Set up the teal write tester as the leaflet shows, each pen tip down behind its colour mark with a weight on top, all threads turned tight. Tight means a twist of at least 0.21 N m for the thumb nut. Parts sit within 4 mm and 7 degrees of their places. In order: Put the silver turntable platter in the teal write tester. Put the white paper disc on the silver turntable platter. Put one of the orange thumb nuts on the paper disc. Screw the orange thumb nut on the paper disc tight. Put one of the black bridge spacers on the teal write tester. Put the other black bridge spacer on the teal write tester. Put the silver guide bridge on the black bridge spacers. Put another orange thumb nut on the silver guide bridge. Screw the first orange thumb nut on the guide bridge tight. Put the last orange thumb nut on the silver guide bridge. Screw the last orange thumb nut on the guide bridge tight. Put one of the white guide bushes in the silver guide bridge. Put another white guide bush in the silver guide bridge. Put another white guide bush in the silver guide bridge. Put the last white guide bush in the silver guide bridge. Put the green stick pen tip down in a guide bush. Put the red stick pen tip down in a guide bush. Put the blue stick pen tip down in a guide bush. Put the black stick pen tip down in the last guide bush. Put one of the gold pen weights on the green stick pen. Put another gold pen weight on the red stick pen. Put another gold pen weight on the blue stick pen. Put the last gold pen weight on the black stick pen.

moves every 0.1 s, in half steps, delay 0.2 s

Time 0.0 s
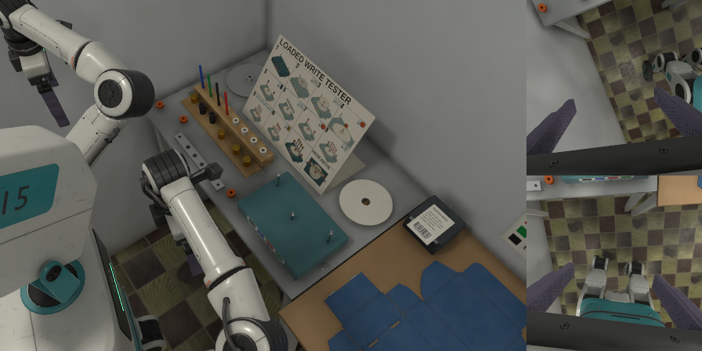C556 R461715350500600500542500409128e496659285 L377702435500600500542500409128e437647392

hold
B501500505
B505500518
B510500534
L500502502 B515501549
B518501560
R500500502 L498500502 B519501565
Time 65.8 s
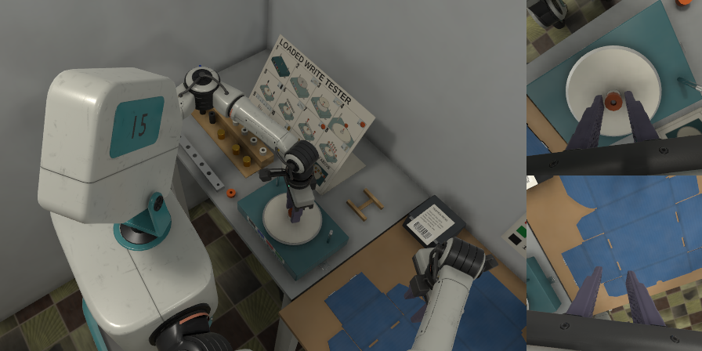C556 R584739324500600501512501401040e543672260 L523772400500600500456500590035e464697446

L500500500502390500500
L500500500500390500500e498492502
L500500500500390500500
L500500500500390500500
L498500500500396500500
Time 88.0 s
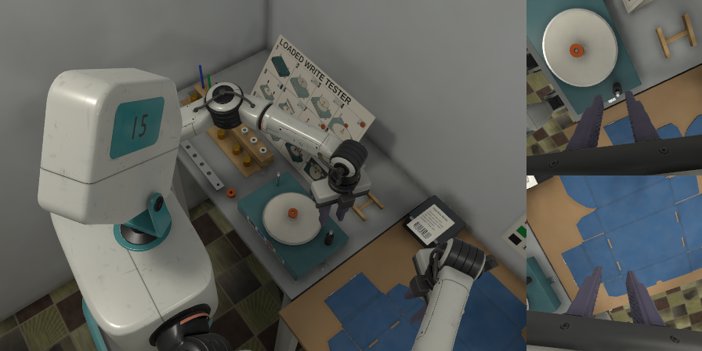C556 R584739324500600501512501401040e543673260 L543748388501600500592499538036e478684425

L435498586500464502500
L435500588500466502500
L435500588500466502500e427494569
L435500586500464502500e424496563
L435500586500464502500e422496556
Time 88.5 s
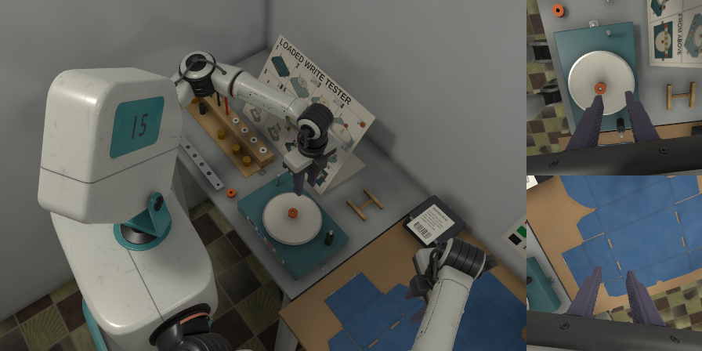C556 R584739324500600501512501401040e543673260 L526747411501600500575499566036e460683447

L435502586502466502500
L435500586502466502500
L435500586500464500500
L435500586500464500500
L435500586500466502500
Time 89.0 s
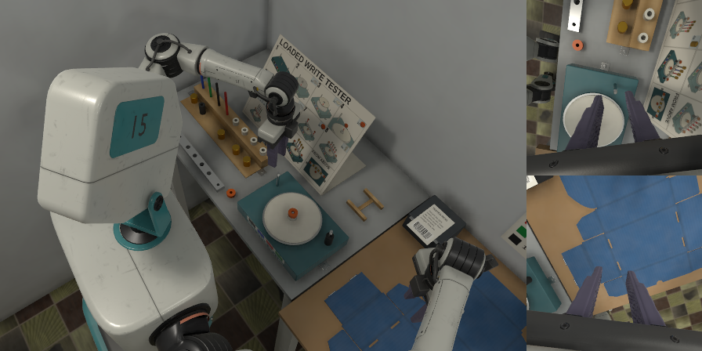C556 R584739324500600501512501401040e543673260 L508747434501600500548500588036e437683461

L435500586502466502500
L435502588502464500500
L435506586500464500500
L435512586500464502500
L438520584502464502500e436510502
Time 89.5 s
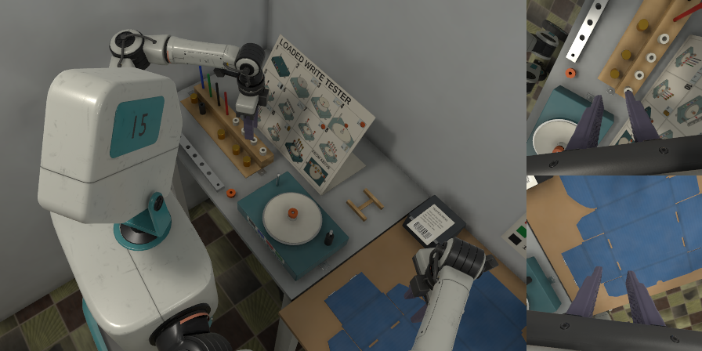C556 R584739324500600501512501401040e543673260 L490748458501600500516500599036e415687466

L440528583502464500500e443510499
L441536581500466500500
L439544578500466502500
L441546579502464500500
L443544579502464500500
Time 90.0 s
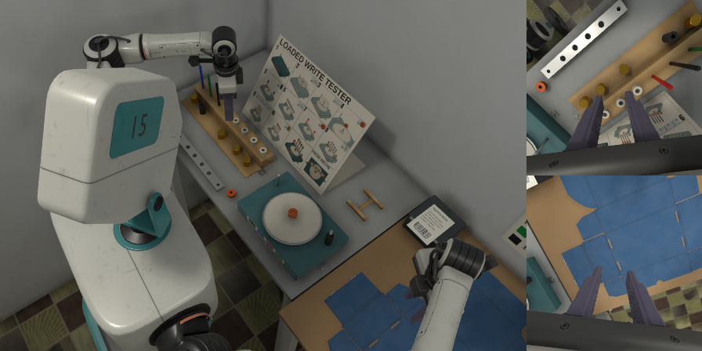C556 R584739324500600501512501401040e543673260 L473756480500600500482500598036e399691466

L443544579500466500500
L441544577500466500500
L444542575502466500500
L450538568502468500500
L462530551502476500500
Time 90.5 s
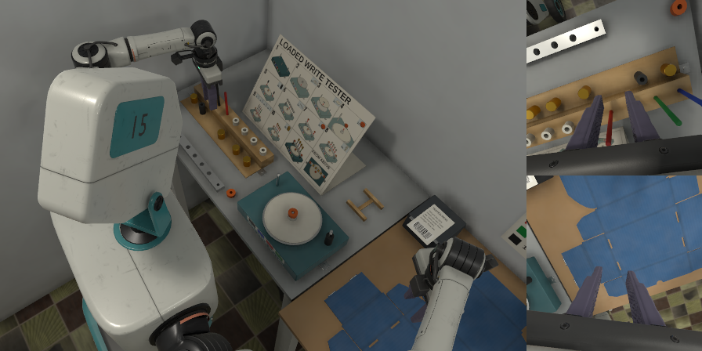C556 R584739324500600501512501401040e543673260 L457768502500600499451500587036e392696465

L476518533502486500500
L488508516
hold
hold
hold
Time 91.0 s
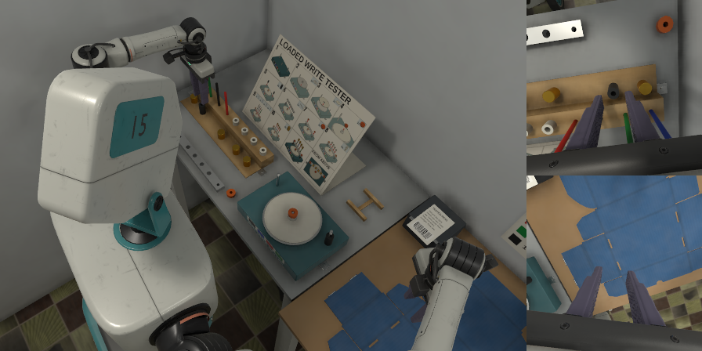C556 R584739324500600501512501401040e543673260 L451773510500600500441500581036e391697465

L500506500
L500514498
L500528498
L501538496500498498500
L500538498e502502502
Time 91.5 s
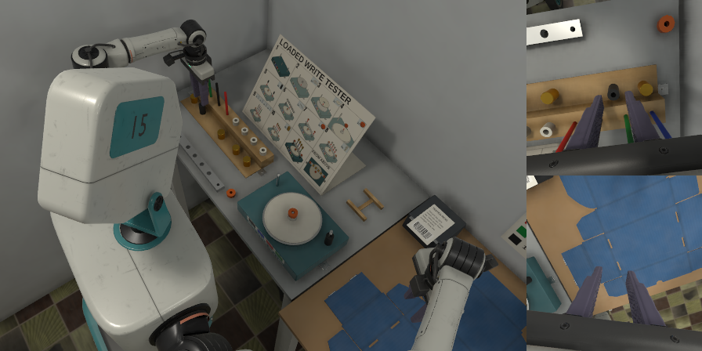C556 R584739324500600501512501401040e543673260 L451776509499600500441500581036e392698465

L500534500
L500524500
L498516500
L500506500
hold
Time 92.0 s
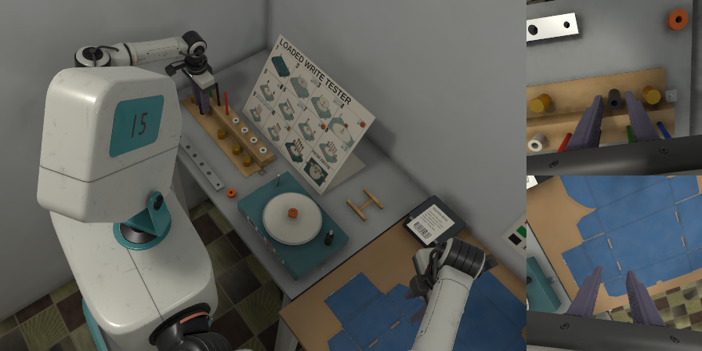C556 R584739324500600501512501401040e543673260 L451784509500600500440500580036e392699465

hold
L500498500500500500464
hold
L500500500
hold
hold
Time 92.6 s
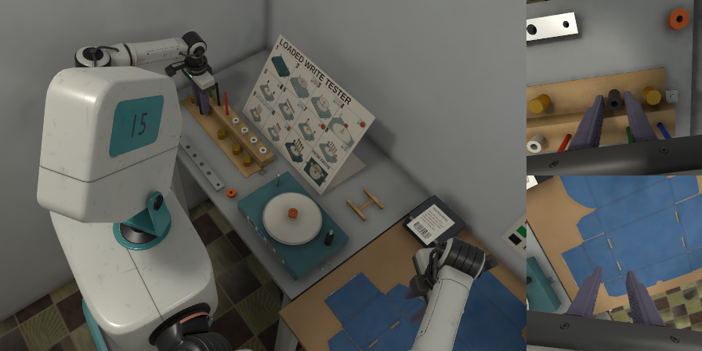C556 R584739324500600501512501401040e543673260 L451784509500600500440500580020e392699465

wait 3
L500490500500500500505
L500476498
L502456484
L504440466
L511430445
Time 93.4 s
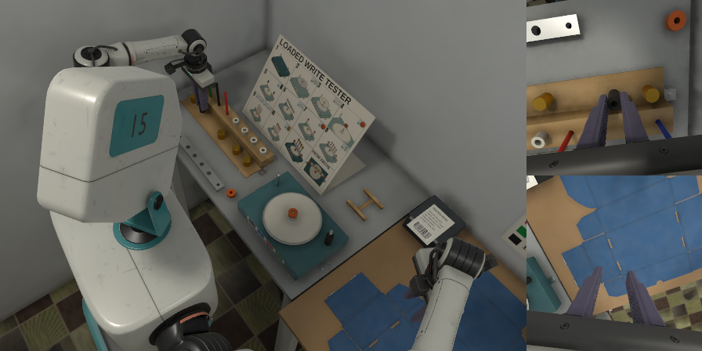C556 R584739324500600501512501401040e543673260 L451779508501600500440500580020e390698464

L514432429
L524438421
L539446421
L551456419
L561464422e539480509
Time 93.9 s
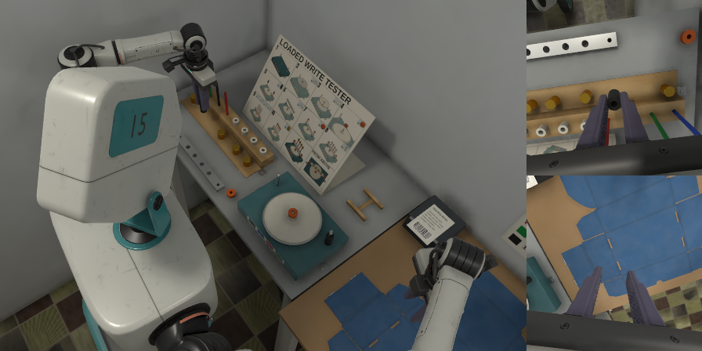C556 R583739324500600501512501401040e543673260 L457762489501600501440499580020e386695463

L567468423e553476512
L566468425
L566470425
L568472425
L569474423
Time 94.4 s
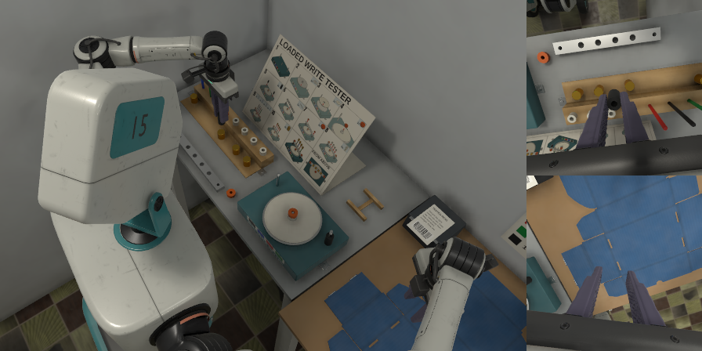C556 R584739324500600501512501401040e543673260 L474752468500600501440499580020e399690466

L569478423
L570484426
L572490426
L573494424e584478484
L573498424
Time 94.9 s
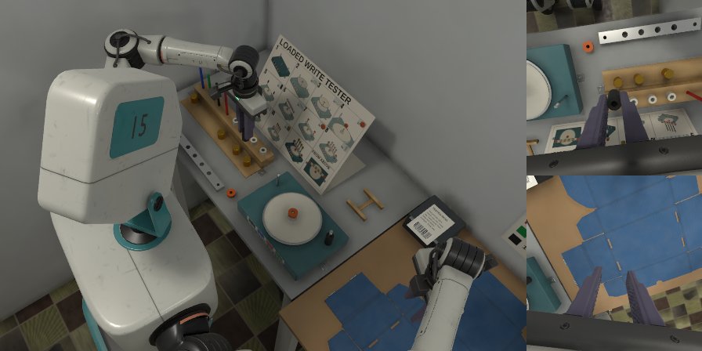C556 R584739324500600500512500401040e543673260 L493747448500600501440500580020e421685465

L569498430
L564500435
L548500451
L529500470
L513500487
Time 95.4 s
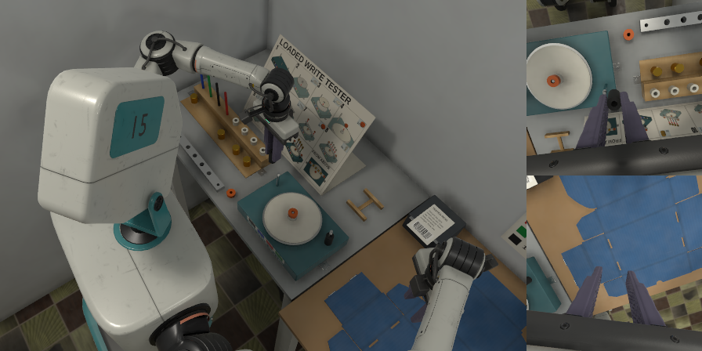C556 R584739324500600501512500401040e543673260 L511747430500600501440499580020e442682459

hold
hold
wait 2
L502508502
L502520502
L503534503
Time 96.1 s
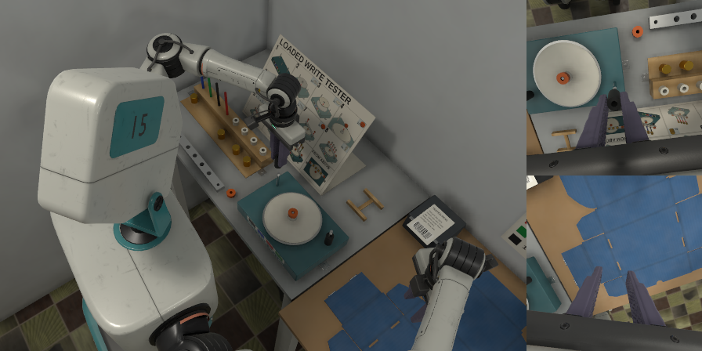C556 R584739324500600501512501401040e543673260 L513747428501600500440500580020e443682458

L503544505
L503544505
L502542500
L500552500
L498564500
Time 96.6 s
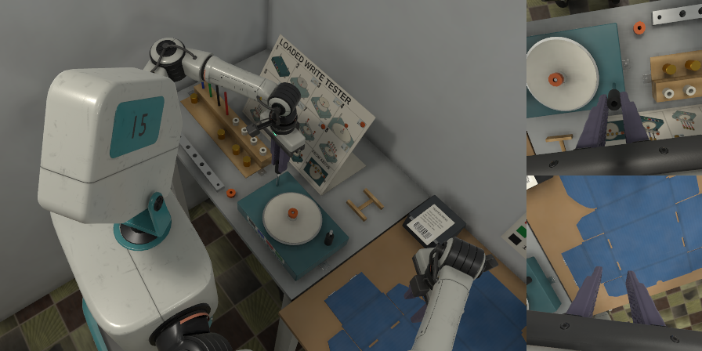C556 R584739324500600501512501401040e543673260 L513757429500600500440500580020e444687458

L500564500
L500556500
L500536500
L500518500
hold
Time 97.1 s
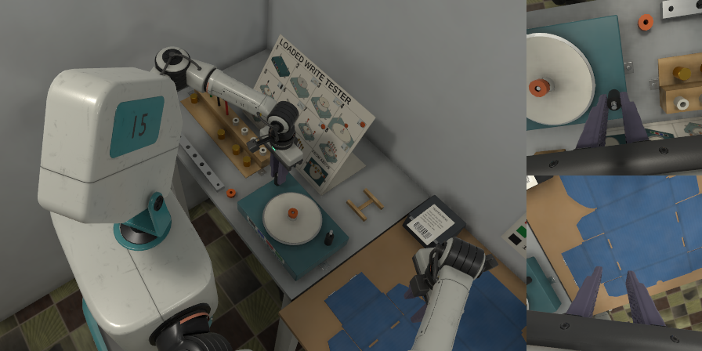C556 R584739324500600501512501401040e543673260 L513773429500600500440500580020e445694459

hold
hold
hold
L500500500500500500516
hold
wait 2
